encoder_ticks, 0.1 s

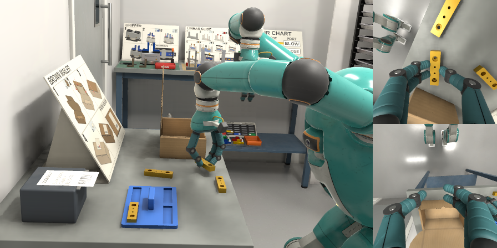R joints 145 61 -71 116 125 -97 1, 365 -69 173, 0 0 -100, 0 100 0, 33, tips 0 -25 145, 12 25 146, -12 25 146. L joints 137 69 -98 104 -68 80 88, 505 161 34, -3 -2 -100, 88 47 -4, 15, tips 0 16 145, 12 -16 146, -12 -16 146. Torso joints 336. Base. Camera 621 1230 451, -5 -96 -28, -100 4 5
3699,2740,1237,3366,3468,941,2060,33,0,-25,145,12,25,146,-12,25,146,3608,2834,938,3235,1271,2961,3046,15,0,16,145,12,-16,146,-12,-16,146,336,0,0,2048

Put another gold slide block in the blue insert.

3699,2741,1237,3366,3468,941,2060,34,0,-26,145,12,25,146,-12,25,146,3594,2865,952,3171,1272,3003,2884,0,0,8,142,12,-11,144,-12,-10,144,336,0,0,2048
